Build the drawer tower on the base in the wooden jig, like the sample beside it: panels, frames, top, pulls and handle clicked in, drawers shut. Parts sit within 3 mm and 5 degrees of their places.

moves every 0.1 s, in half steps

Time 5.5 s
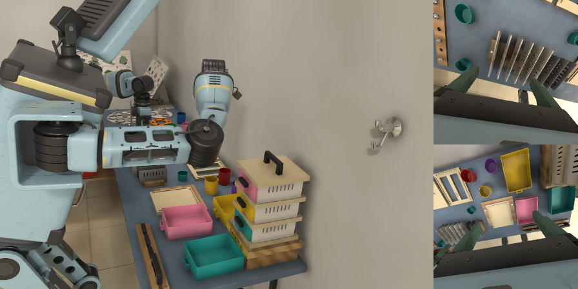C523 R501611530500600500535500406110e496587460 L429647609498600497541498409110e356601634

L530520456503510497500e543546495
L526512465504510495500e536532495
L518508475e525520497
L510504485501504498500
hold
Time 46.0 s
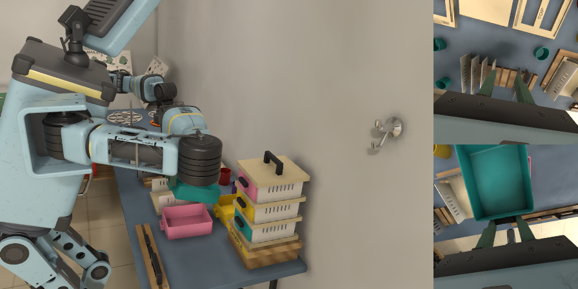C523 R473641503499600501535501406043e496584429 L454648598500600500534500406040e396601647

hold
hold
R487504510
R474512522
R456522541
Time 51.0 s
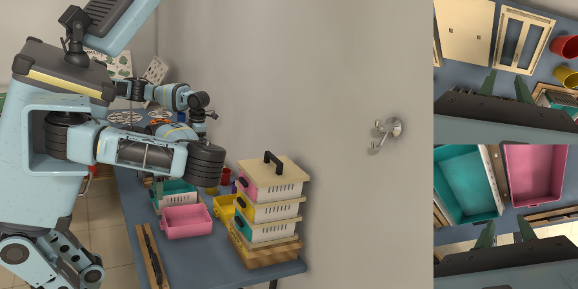C523 R462659509498600501534501406048e498594444 L490656601499600500534500406040e418605634

R551504413e483486384 L596522507
R551504413501500498500e472486384 L593522508
R549504412 L587520508
R549504412 L564516506
R551504413 L538510502
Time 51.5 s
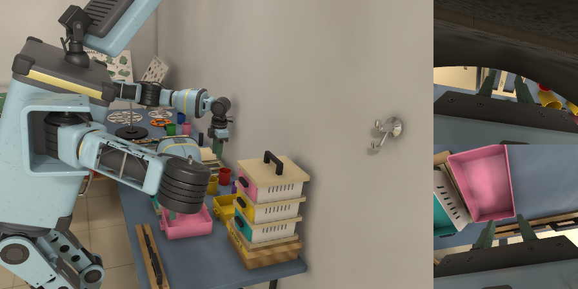C523 R476660484499600501535501406048e489590412 L511661602499600500534500406040e435605618

R550504416498500499500 L518504503
R545502423 L510502502
R533502442
R521502461 L500500500500498500500
R509502482
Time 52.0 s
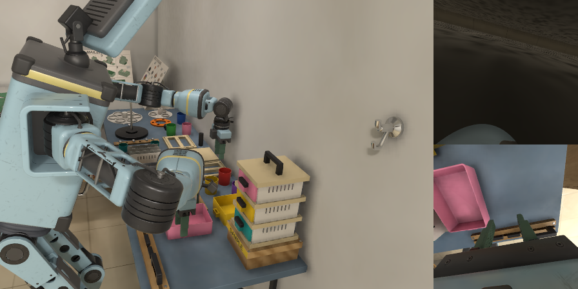C523 R485661468500600500535500406048e476589394 L513661602500600500535500406040e437605615

R502500494
R500500500
hold
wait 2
L501516503
L501534503
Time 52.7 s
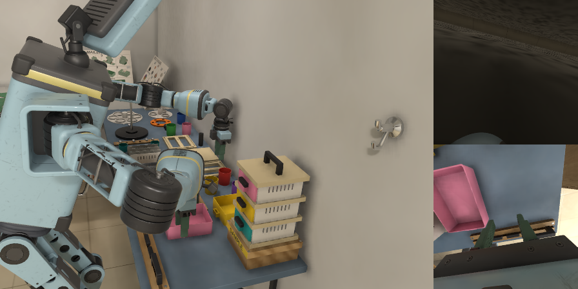C523 R485661468500600500535500406048e476588393 L513663603500600500535500406040e437605615

L501560503
L502574501
L500564500
L500542500e501512492
Re502492501 L500522500e501502496
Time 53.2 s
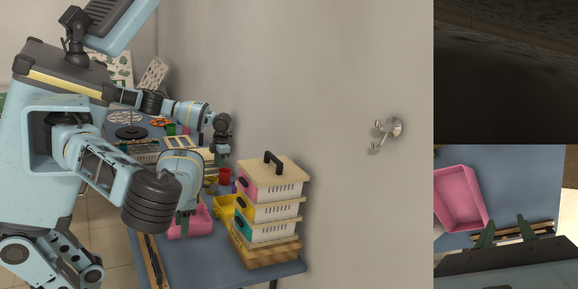C523 R485661468500600500535500406048e476589393 L513678603500600500535500406040e437611611

hold
L502500501
L500502500500500500460
hold
hold
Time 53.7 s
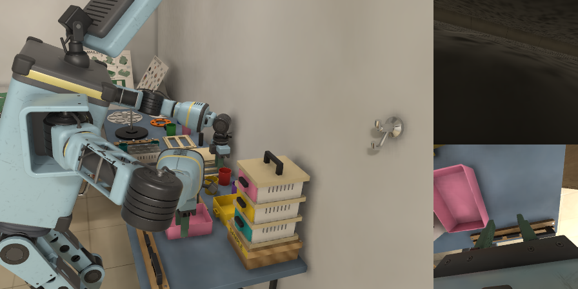C523 R485661468500600500535500406048e476588394 L513679603500600500535500406018e438611611

hold
hold
hold
L500484500
L500464500
L500434500
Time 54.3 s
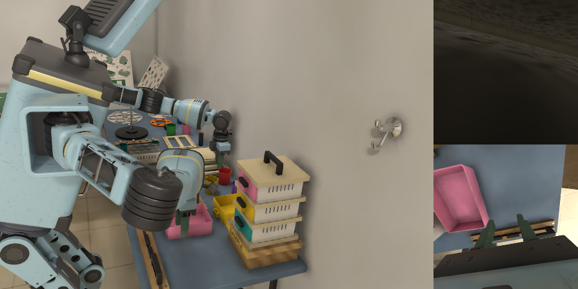C523 R485661468500600500535500406048e476588394 L513673603500600500535500406017e437610612

L498414495
L492410482
L484422464
L473446442e491482518
L463468424e493494512
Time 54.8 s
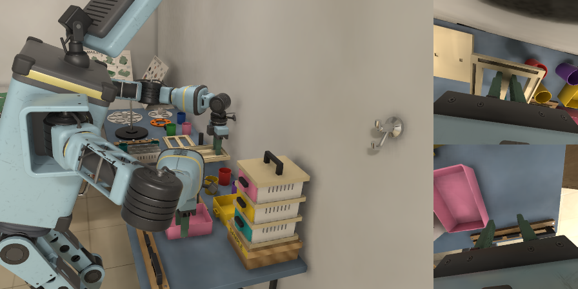C523 R485661468500600500535500406048e476588394 L508654593501600501535500406017e436603618

L457488411e495508502
L455500405e498514493
L456506404e502516488
L455506405
L455504405
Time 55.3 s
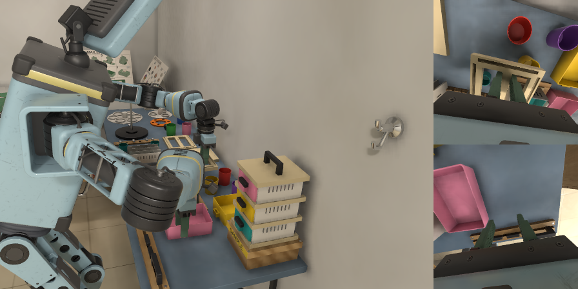C523 R485661468500600500535500406048e476588394 L496654568500600501535501406017e436606616

L456502404
L459504411
L464504422
L475506448
L487508473
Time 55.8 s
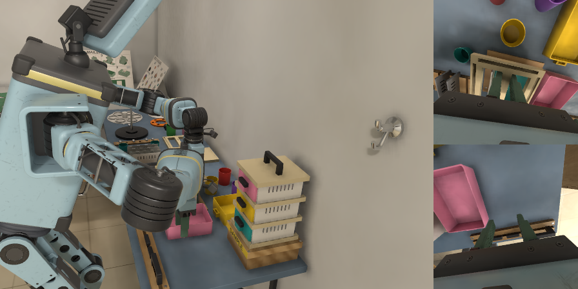C523 R485661468500600500535500406048e476588394 L487656548500600501535501406017e439610608

L495506490
hold
hold
L500500500
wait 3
L495502490
L492508477
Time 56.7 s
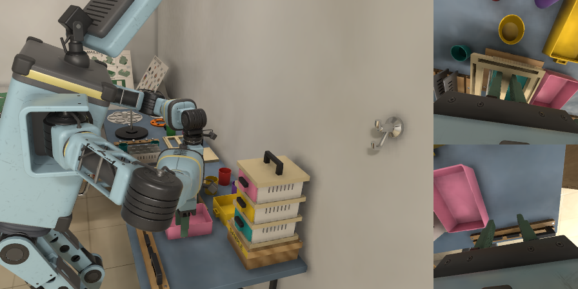C523 R485661468500600500535500406048e476588394 L486657547500600501535501406017e440611607

L486512464e507504481
L485514462
L490518475
L496522488
L499524497
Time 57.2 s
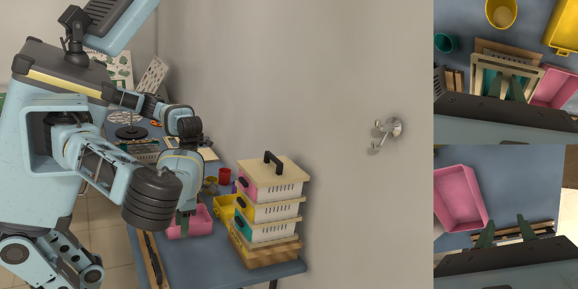C523 R485661468500600500535500406048e476587394 L483661540500600501535501406017e441614603

L500526500499500502500
L499528502
L499536502499500504500
L499536502
hold
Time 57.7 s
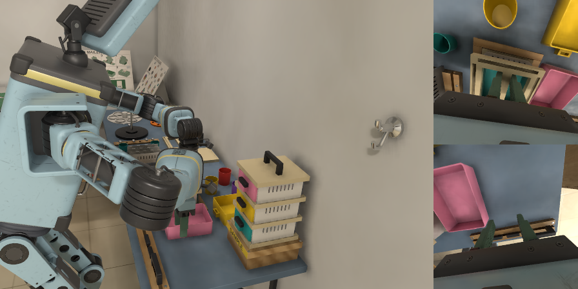C523 R484661468500600500535500406048e476587394 L483663540499600500535501406017e440614602

hold
hold
L500518500499500504519
L500504500
L500498500499500502500
hold
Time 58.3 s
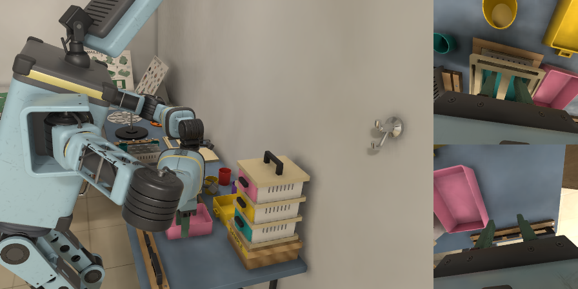C523 R485661468500600500535500406048e476588394 L483663540498600500535501406036e441615602

hold
hold
hold
L500484500
L497470501
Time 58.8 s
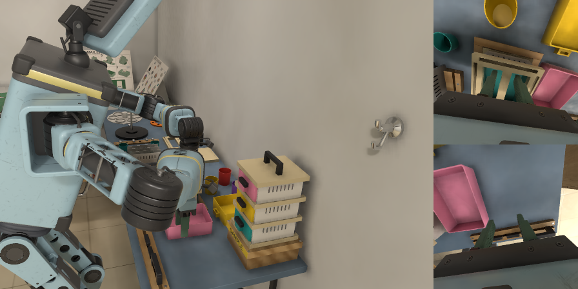C523 R485661468500600500535500406048e476587394 L483660540498600500535501406036e441614603

R500500500 L487470510
L474482524
L450490545e469496557
L429494562501500498484
L419496571
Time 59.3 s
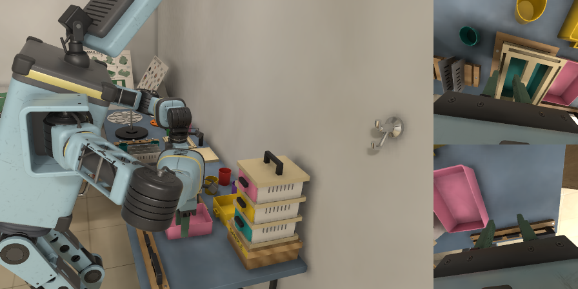C523 R485661468500600500535500406048e476587394 L471656551499600500535501406024e435613614

L416496573
L416496573
L417496571502500501500
L426502564e425488561
L440508550500500500500e434488549
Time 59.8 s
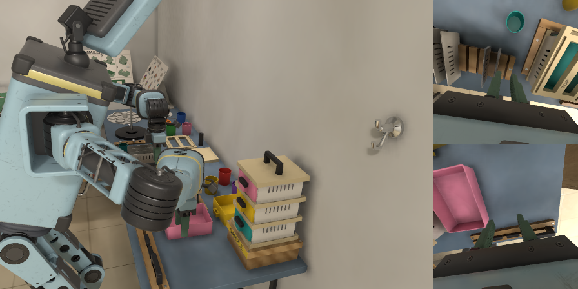C523 R485661468500600500535500406048e476587394 L449656569500600501535501406020e414612634

L464518531
L483524515
L496518505502500501500
L499510502
L500504500
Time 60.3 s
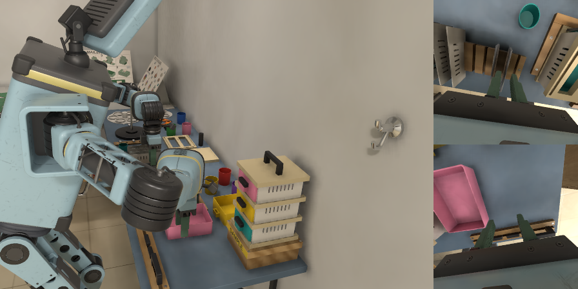C523 R485661468500600500535500406048e476588394 L446660572500600501535501406020e408613638

hold
hold
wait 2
L500520500
L498538499
L498544499
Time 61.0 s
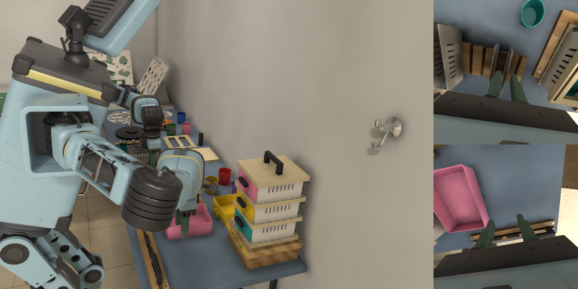C523 R485661468500600500535500406048e476588394 L446665572500600501535501406020e407615638

L500540500
L498528499
L500510500
hold
L500500500
L500500500500500500480
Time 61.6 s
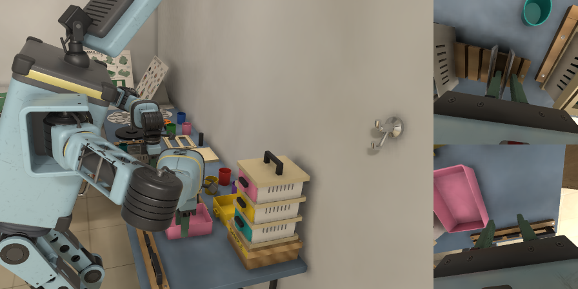C523 R485661468500600500535500406048e476588394 L446670572500600501535501406020e405617637

hold
hold
hold
hold
hold
L500484500500504500500
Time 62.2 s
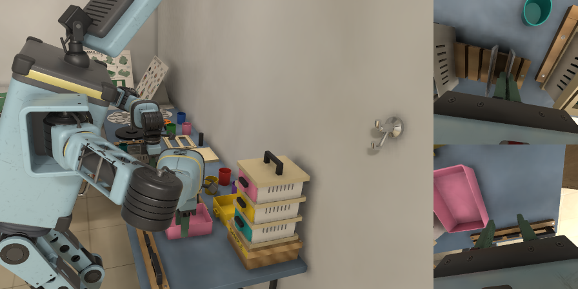C523 R485661468500600500535500406048e476588394 L446670572500600501534501406004e406617637

L501464498500508500500
L507438494500514500500
L514420491498520499500
L525424484500520500500
L529444479500518500500e547468484
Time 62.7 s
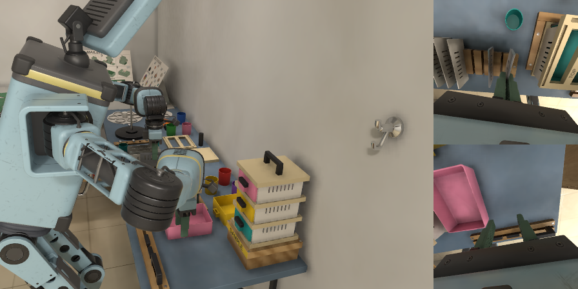C523 R485661468500600500535500406048e476587394 L449652569500600501520501402004e412610636

L527468480500522500500
L522482487500530500500
L520490488500534500500
L520492486500534500500
L524492482500536500500
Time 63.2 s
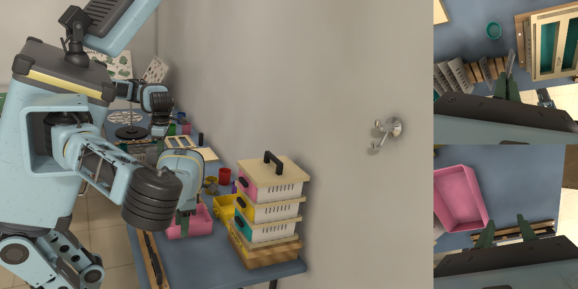C523 R485661468500600500535500406048e476588394 L455648565500600501491501400004e420606632

L529492481500536500500
L532496478500536500500
L537498476500536500500
L540498475500536500500
L541498473500536500500
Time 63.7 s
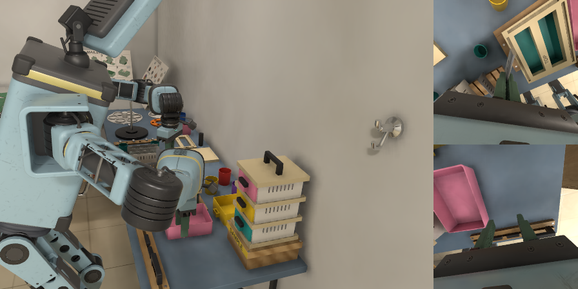C523 R485661468500600500535500406048e476588394 L465647559500600501457501410004e428605626

L539498472498536499500
L539498472499534497500
L538498474501534498500
L540500475500536500500
L541500473500536500500
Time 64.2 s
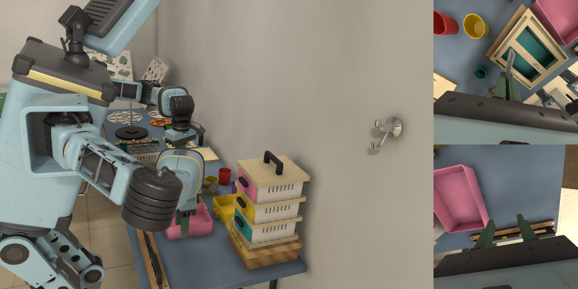C523 R485661468500600500535500406048e476588394 L476647551500600501430500429004e436603617

L539498472500536500500
L539498472500536500500
L540498475498536499500
L538498474499534497500
L535498477501532498500
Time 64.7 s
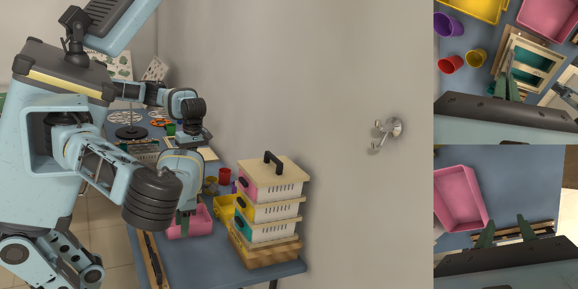C523 R485661468500600500535500406048e476588394 L486646544500600501410501456004e443601608

L526500482500524500500
L517500489500514500500
L508500495500506500500
L503500497500504500500
hold
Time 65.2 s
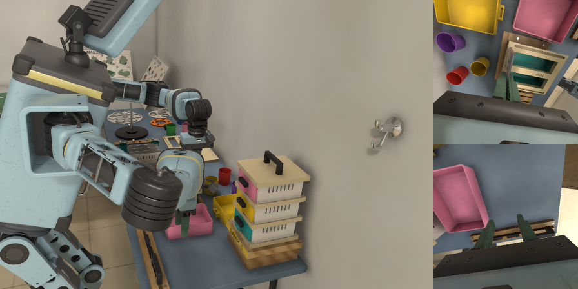C523 R485661468500600500535500406048e476588394 L490646542500600501406500466004e445600603

hold
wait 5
L498512499
L498526499
L500530500
L500526500e497506501
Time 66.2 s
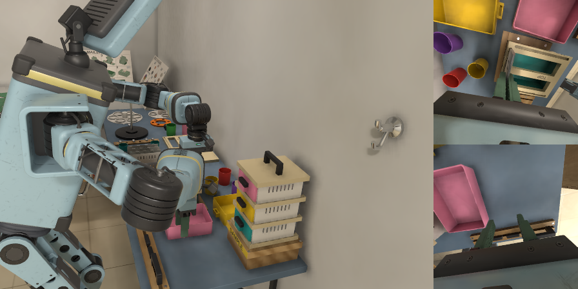C523 R485661468500600500535500406048e476588394 L490650542500600501406500466004e445602603

L500522500
L500518500
L499518497
L499518497500500500500
hold
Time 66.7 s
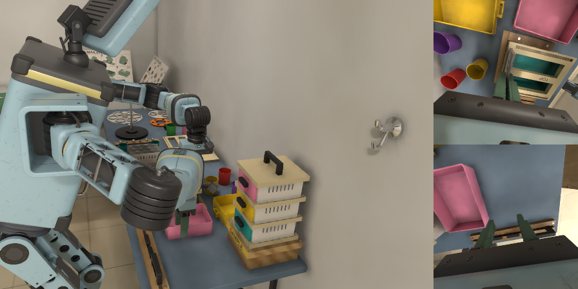C523 R485661468500600500535500406048e476588394 L490652542500600501406501465004e445602603

hold
L501510498500500500516
L501502498
L501496498
hold
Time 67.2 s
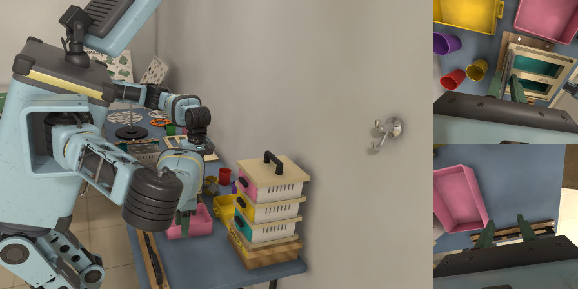C523 R485661468500600500535500406048e476588394 L490652541500600501406501465020e445602603

hold
hold
hold
L500484500
L499468502
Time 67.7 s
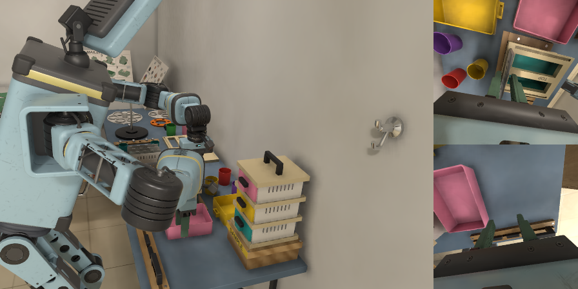C523 R485661468500600500535500406048e476588394 L490650541501600501406501465020e445602603

L496458505
L493460508
L489474511500494500500
L486490514500486500500
L475498527500478500500
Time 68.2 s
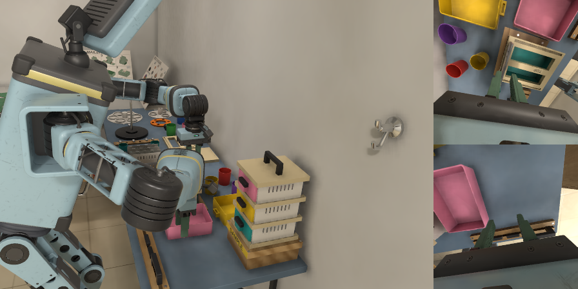C523 R485661468500600500535500406048e476588394 L487643544501600501409501459020e444598606

L463498539500472500500
L456498547499466502500
L453498550499464502500e462500554
L453498550500464500500
L453498550500464500500
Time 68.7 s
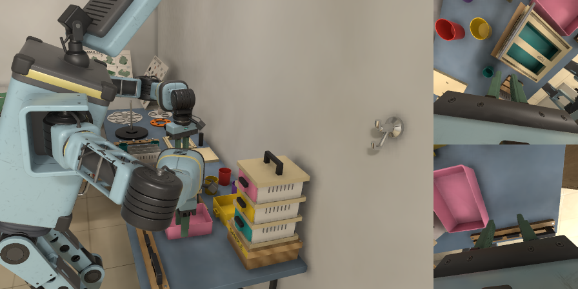C523 R485661468500600500535500406048e476587394 L474642558501600501427501432020e435599620

L452500552499466502500
L452498552500466500500
L450498551502464501500
L450496551501464503500
L453496550499464502500
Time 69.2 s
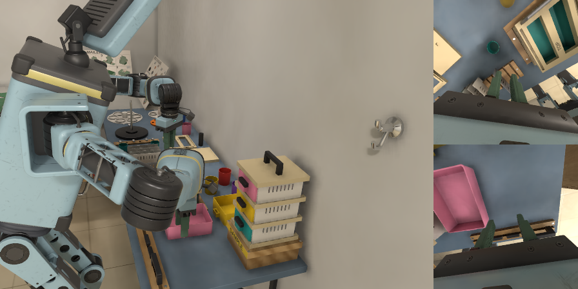C523 R485661468500600500535500406048e476587394 L461641572500600501453501411020e421601633

L453498550500464500500
L453498550500464500500
L453498550500466500500e434488539
L453500550499466502500e432486536
L456500547499464502500
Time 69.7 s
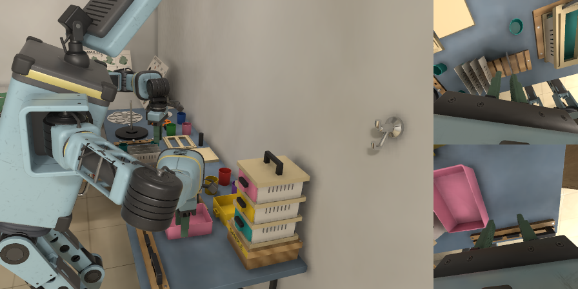C523 R485661468500600500535500406048e476587394 L448641585500600500486500401020e403599644

L463502539500464500500
L471504532502464501500
L477506525502466501500
L481510522500470500500
L475520527500474500500
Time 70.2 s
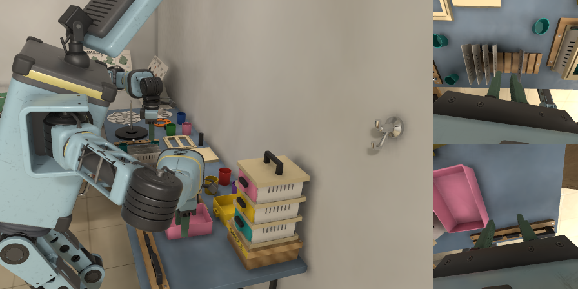C523 R485661468500600500535500406048e476588394 L441643593500600500517500401020e390598649

L469534531500480500500
L469558531500482500500
L475574527500480500500
L486562514500484500500
L496540505500490500500
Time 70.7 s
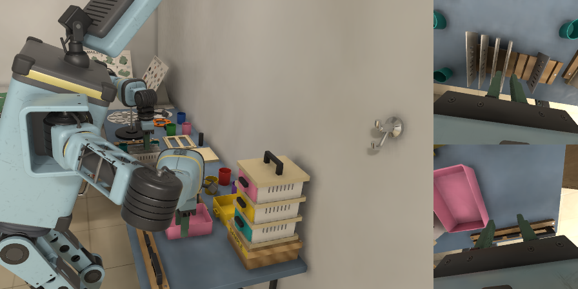C523 R485661468500600500535500406048e476588394 L435658600500600500533500406020e377601650

L502522501
L500510500500498500500
hold
hold
L500500500
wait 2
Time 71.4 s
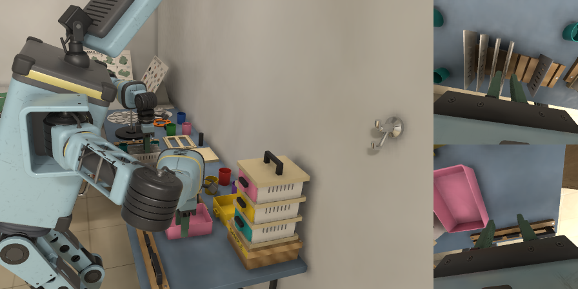C523 R485661468500600500535500406048e476588394 L435660600500600500535500406020e377602650

L500518500
L500538500
L502544501e503510497
L502540501
L500526500
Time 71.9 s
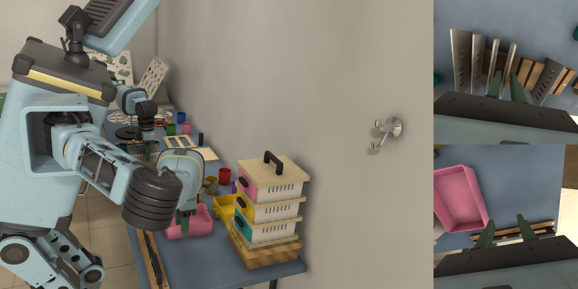C523 R485661468500600500535500406048e476587394 L435669600500600500535500406020e377604650

L500512500
hold
hold
L500500500500500500480
hold
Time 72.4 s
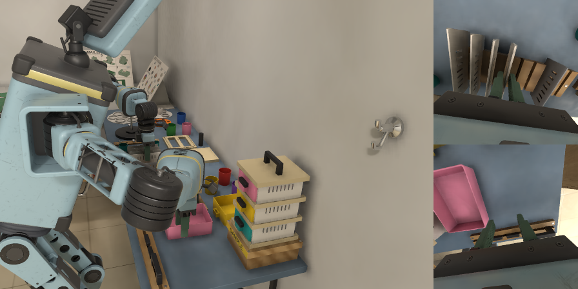C523 R485661468500600500535500406048e476588394 L435670600500600500535500406006e377605649

hold
hold
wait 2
L500482500
L501460498
L504434489
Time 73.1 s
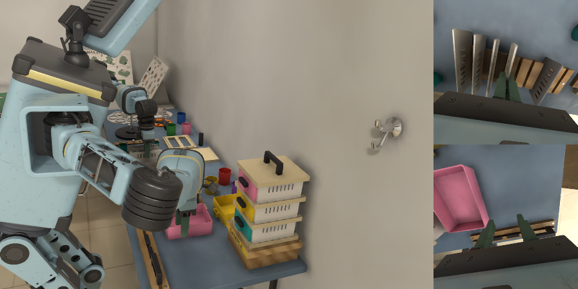C523 R485661468500600500535500406048e476588394 L435666600500600500535500406004e377603650

L511418476
L525424452
L535446428
L543470412e614514467
L548486405e621518455
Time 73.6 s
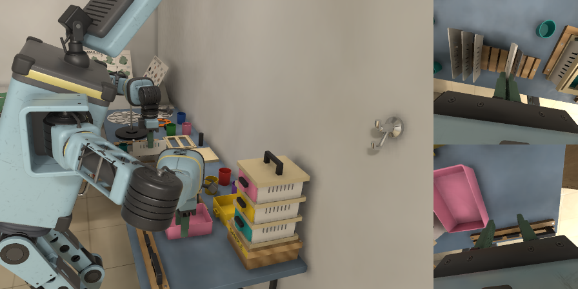C523 R485661468500600500535500406048e476587394 L442649585500600501535501406004e396603646

L549494401e619520443
L547498400
L548494398e605498429
L548496398e597484426
L547494400e589486421
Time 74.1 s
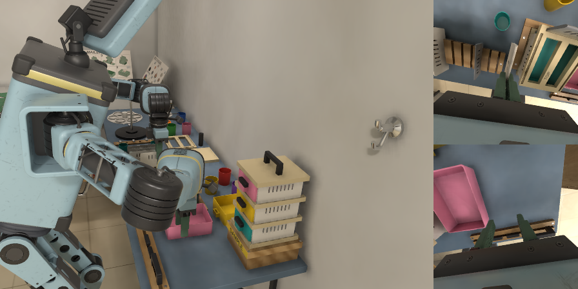C523 R485661468500600500535500406048e476587394 L455648558500600501535501406004e426605627

L547496400
L547496400
L547494400
L546496404
L544496410
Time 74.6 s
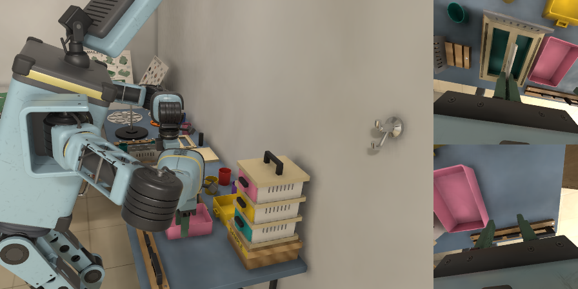C523 R485661468500600500535500406048e476588394 L468647531500600502535502406004e445604602

L532496433
L520498459
L512498481
L505498491
hold
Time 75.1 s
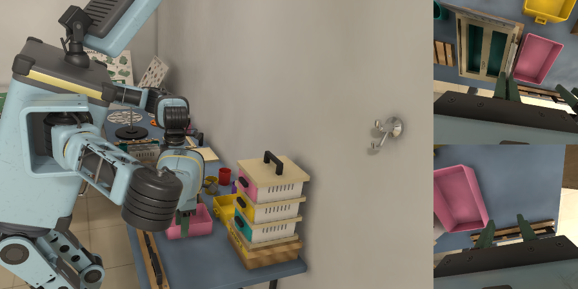C523 R485661468500600500535500406048e476588394 L473646520500600501535501406004e449604591

hold
hold
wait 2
L511506504
L521510508
L519516507
